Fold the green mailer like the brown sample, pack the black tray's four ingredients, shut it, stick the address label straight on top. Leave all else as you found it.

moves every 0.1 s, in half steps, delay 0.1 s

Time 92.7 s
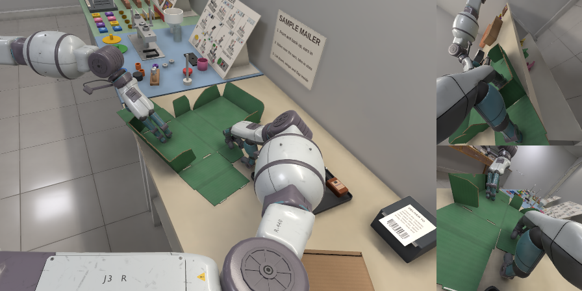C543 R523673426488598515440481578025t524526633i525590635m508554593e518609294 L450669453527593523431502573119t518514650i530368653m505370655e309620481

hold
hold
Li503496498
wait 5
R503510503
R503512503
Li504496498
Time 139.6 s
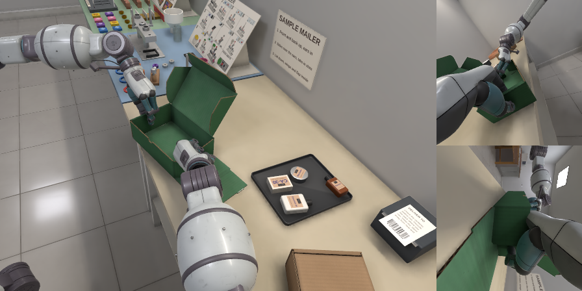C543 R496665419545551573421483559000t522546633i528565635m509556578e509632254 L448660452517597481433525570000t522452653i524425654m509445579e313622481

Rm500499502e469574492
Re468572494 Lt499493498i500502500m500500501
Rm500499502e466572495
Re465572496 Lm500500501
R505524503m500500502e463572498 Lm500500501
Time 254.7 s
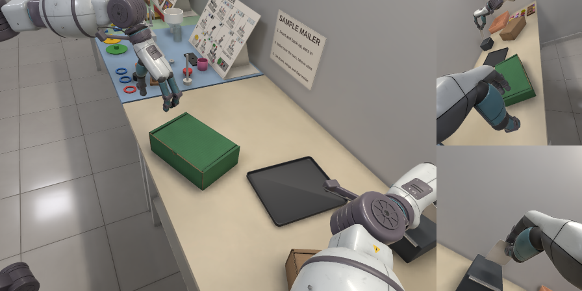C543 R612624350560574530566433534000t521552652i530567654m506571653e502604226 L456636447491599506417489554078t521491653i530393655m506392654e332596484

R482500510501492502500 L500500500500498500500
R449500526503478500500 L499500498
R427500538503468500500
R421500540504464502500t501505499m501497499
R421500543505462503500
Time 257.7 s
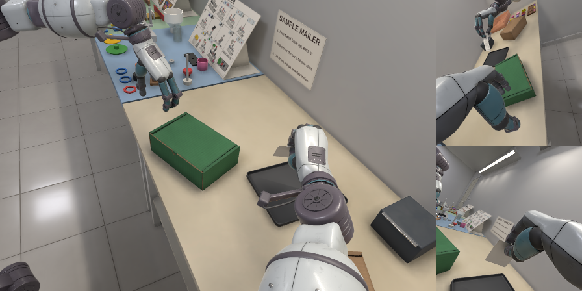C543 R547625386501569572515429568000t522552652i530567654m506570653e502607225 L456636447491599506416489553078t521491653i530393655m506392654e332595484

R425502547504464502500e516562542
R423504546504464502500e516570552
R423502546504464502500e515578559
R425500547505464503500e514576568
R423502549504462505500e515562572
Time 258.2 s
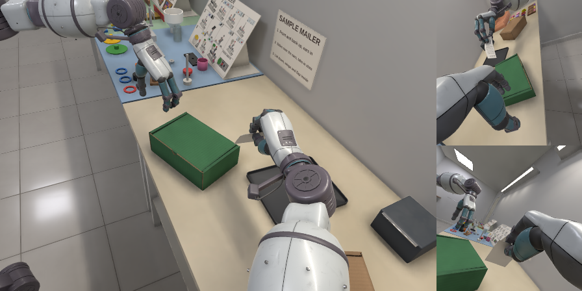C543 R525625399476566571493426567000t522552652i530567654m506570653e506625240 L456636447491599506416489553078t521491653i530393655m506392654e332595484

R423502549503462503500
R422502550504464502500e512556583
R423500549504464502500e508556588
R423502549504464502500e508544591
R423502549504464502500e508532591
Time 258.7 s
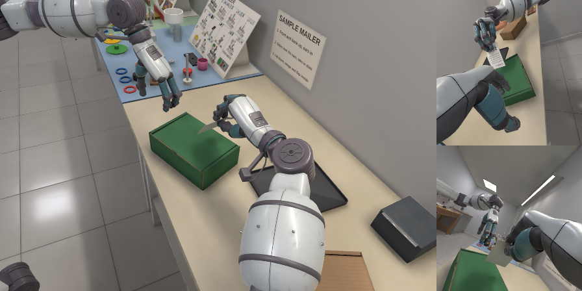C543 R505625410453563562474423559000t522552652i530567654m506570653e508637258 L456636447491599506416489553078t521491653i530393655m506392654e332595484

R429510546503472503500e503526577
R443518542501484502500e499522557
R467516526500492500500e498514531
hold
R500500500
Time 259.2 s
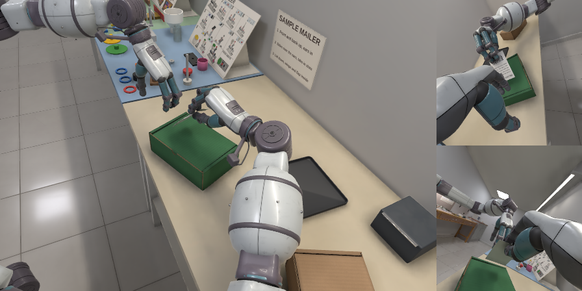C543 R490628420442562553465422552000t522552652i530567654m506570653e509644275 L456636447491599506416489553078t521491653i530393655m506392654e332595484

hold
hold
hold
Re506484492
R500500500e514464488
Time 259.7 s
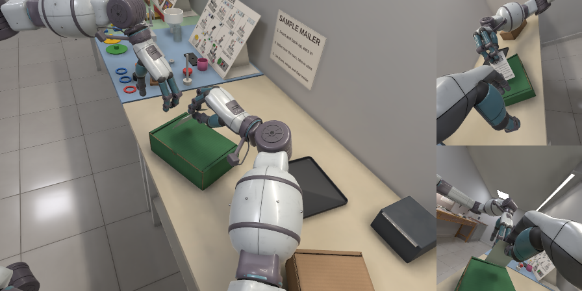C543 R490628420442562553465422552000t522552652i530567654m506570653e509644275 L456636447491599506416489553078t521491653i530393655m506392654e332595484

R500498500e517452485
Re516450488
Re514452488
Re512454489
Re512454489
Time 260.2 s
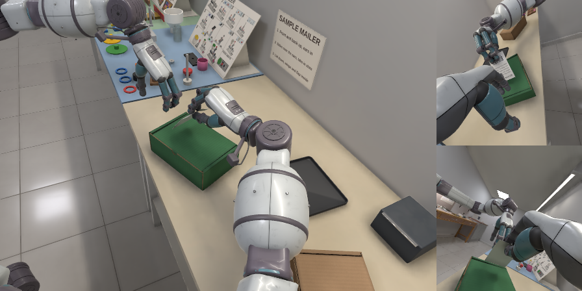C543 R490628420442562553465422552000t522552652i530567654m506570653e513632272 L456636447491599506416489553078t521491653i530393655m506392654e332595484

Re512454492
R500500500e509458495
Re506474500
hold
hold
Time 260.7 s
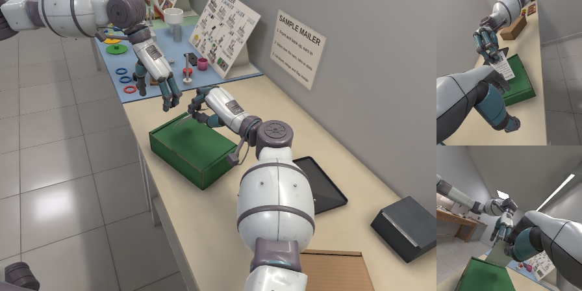C543 R490628420442562553465422552000t522552652i530567654m506570653e515621271 L456636447491599506416489553078t521491653i530393655m506392654e332595484

hold
R501520504500496500500 L503502500
R502540506500494500500e494540524 L506506500
R505544503498494501500e489552515 L508508501
R510534496e488546505 L511508501
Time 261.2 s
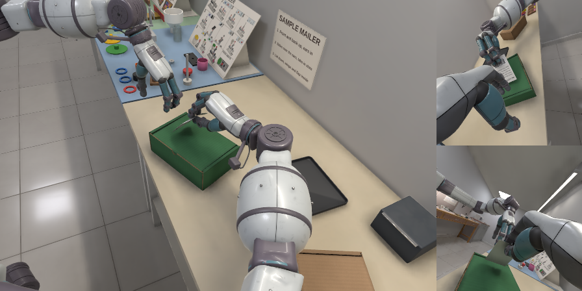C543 R490634421440562551463422551000t522552652i530567654m506570653e514628273 L457637447491599506416489553078t521491653i530393655m506392654e333595484

R513528491500500500500e487540498 L510506499
R515530484e486538491 L507506499
R517532483e485540492 L507506499
R517534485e485542495 L508506501
R515536490e485542498 L510506499
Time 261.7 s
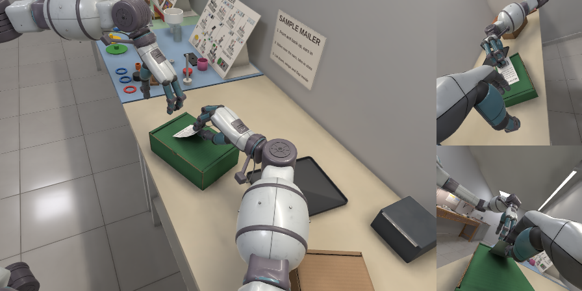C543 R494643417440562551463422551000t522552652i530567654m506570653e510639272 L460638447491599506416489553078t521491653i530393655m506392654e335596483

R511534491e484538500 L507506499
R505520496
L501500502
hold
L500500500
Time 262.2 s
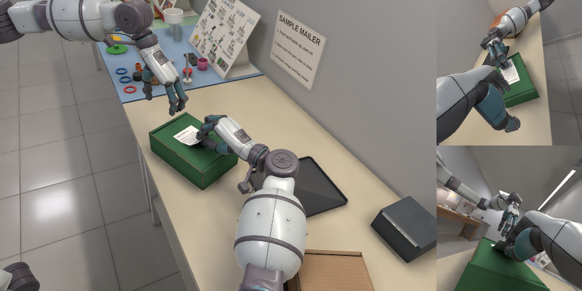C543 R496647416440562551463422551000t522552652i530567654m506570653e508644272 L461639447491599506416489553078t521491653i530393655m506392654e336596483

hold
hold
L500500500
hold
hold
hold
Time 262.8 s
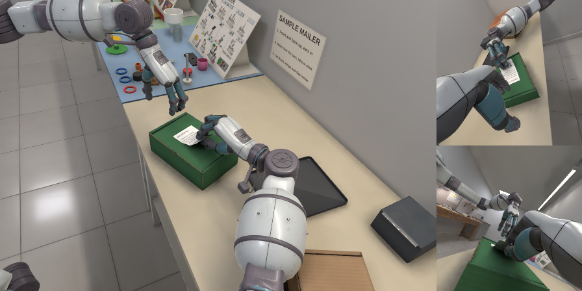C543 R496647416440562551463422551000t522552652i530567654m506570653e508644272 L461639447491599506416489553078t521491653i530393655m506392654e336596483

hold
Re497508500 L524508485
L547516469
R500500500e493516504 L555520463
Re491520505 L547520469
L528526481
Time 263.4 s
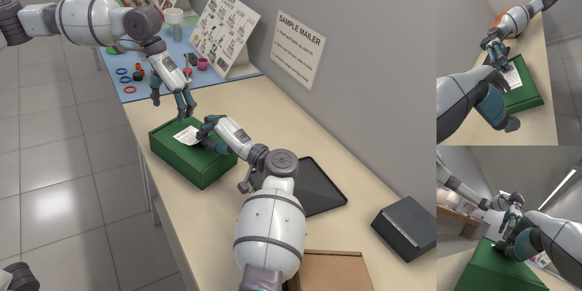C543 R496647416440562551463422551000t522552652i530567654m506570653e507646272 L469642442491599506416489553078t521491653i530393655m506392654e345597482

Re493516504 L511532491
L503530497
Re493516504 L502522499
L509510492
R501502502 L517508485e516496497
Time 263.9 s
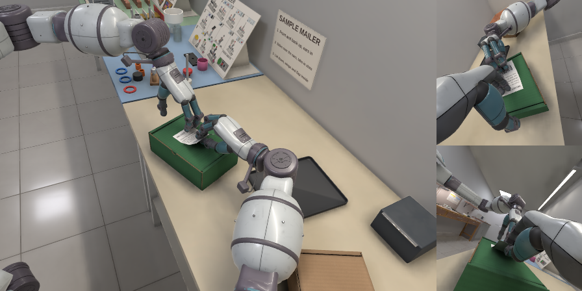C543 R495647416440562551463422551000t522551652i530567654m506570653e506650274 L473648439491599506416490553078t521491653i530393655m506393654e349600482

L514508488
hold
L500508500i500497500m500497501
R498500501 Li500496500
Lm500496501
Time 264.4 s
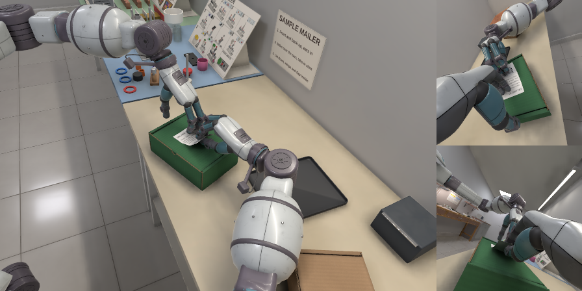C543 R495647416440562551463422551000t522551652i530567654m506570653e505651274 L475649437492600505416491553076t521491653i530395655m506395654e351600481

Re510480494 Li501496500
Re519460489 Li501496500
Re521450487 Li500495500m500495501
Re519448489 Li500496500
Re519450491 Li500496500
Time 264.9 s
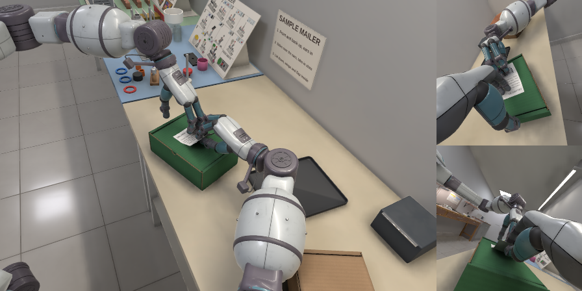C543 R495647416440562551463422551000t522551652i530567654m506570653e509644272 L475649437492600505416491553077t521491653i530393655m506394654e351600481

Re517452495 Lm500494501
Re516452497
Re511460498 Li500498500
Li500499500m500494502
hold
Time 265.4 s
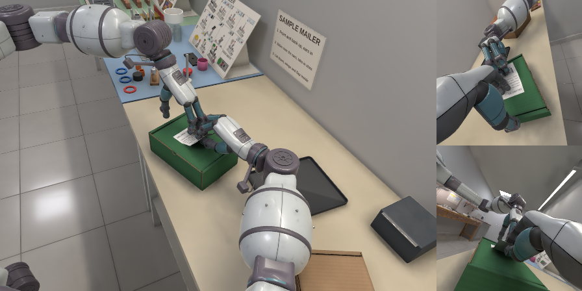C543 R495647416440562551463422551000t522551652i530567654m506570653e513631270 L475648437492600505416491553078t521491653i530391655m506394654e351600481

hold
Li500501500
Li500502500m500493501
Ri499495498m500496498
R500500503t501503499i500497499m500498499 Lm500492501
